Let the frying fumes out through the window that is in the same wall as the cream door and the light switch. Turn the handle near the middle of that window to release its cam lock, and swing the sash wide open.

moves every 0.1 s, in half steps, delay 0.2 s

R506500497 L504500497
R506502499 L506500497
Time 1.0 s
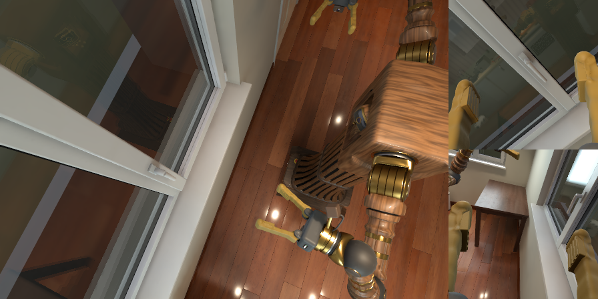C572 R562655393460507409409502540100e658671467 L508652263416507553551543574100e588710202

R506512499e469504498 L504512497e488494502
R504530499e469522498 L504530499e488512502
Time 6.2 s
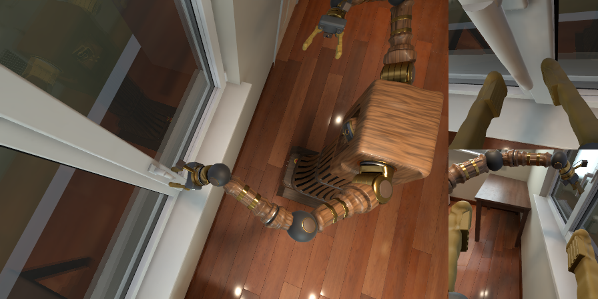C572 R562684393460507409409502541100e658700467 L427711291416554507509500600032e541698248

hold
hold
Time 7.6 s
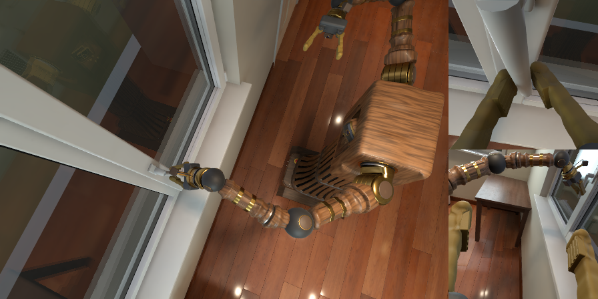C572 R563684392460507409409502540100e657700467 L427711296422558524505468595017e540700251

L523472563556502480500
L523468562556502480500
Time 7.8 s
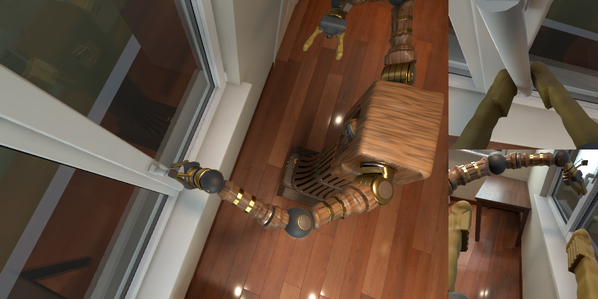C572 R563684392460507409409502540100e658700467 L428710299425559532503456590017e539701251

L522464560556502482500
L522460558556502482500
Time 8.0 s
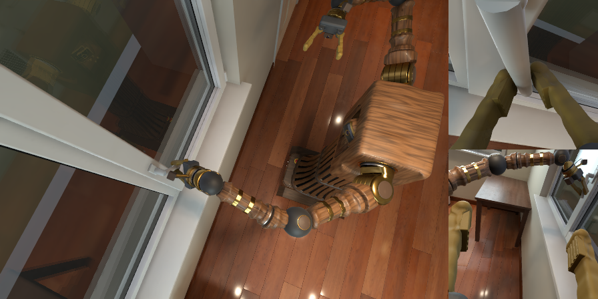C572 R563684392460507409409502540100e658700467 L429709301428558539500445583017e539701251

L522456556556502482500
L521452552556502482500
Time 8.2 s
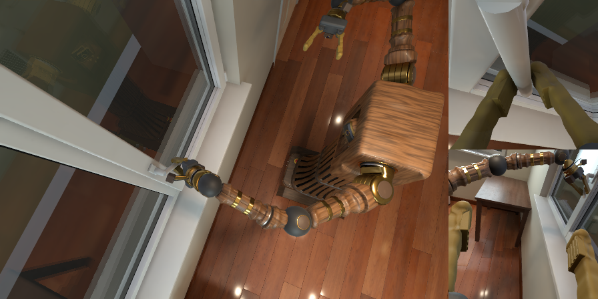C572 R563684392460507409409502540100e658700467 L430707304431556546497434575017e538702252

L521448550556502484500
L518444546556502484500
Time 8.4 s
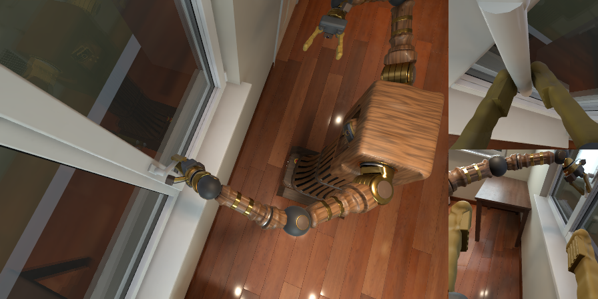C572 R563684392460507409409502540100e658700467 L431705306434553554493425566017e538703252

L518442542554502484500
L518438540554502484500
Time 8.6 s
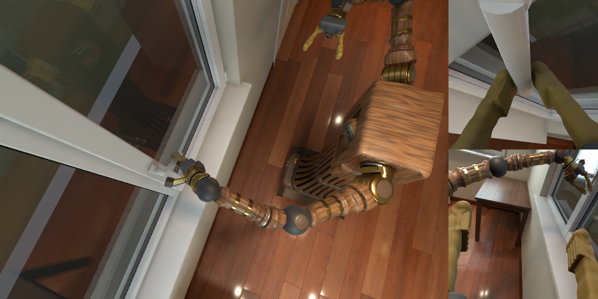C572 R563684393460507409409502540100e658700467 L432703308437549560489417555017e538703252

L517436536555500486500
L516436532555500486500
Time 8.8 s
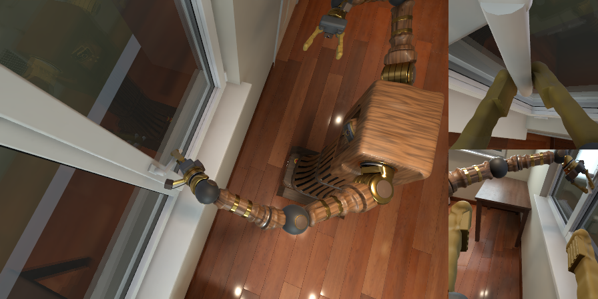C572 R563684393460507409409502540100e658700467 L433700310440544567484411544017e537704253

L514440526549500489500
L513446522541500492500
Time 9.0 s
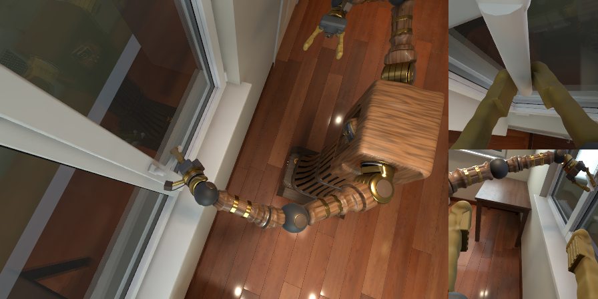C572 R563684393460507409409502540100e658700467 L433697311442538572479408532017e537705254

L522458513526496498500
L535470505513492504500
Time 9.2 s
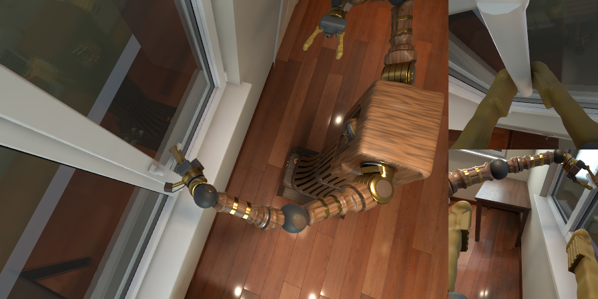C572 R563684393460507409409502540100e658700467 L433694312443531576475405520017e536706254

L560478498503486506500
L589482490499480506500
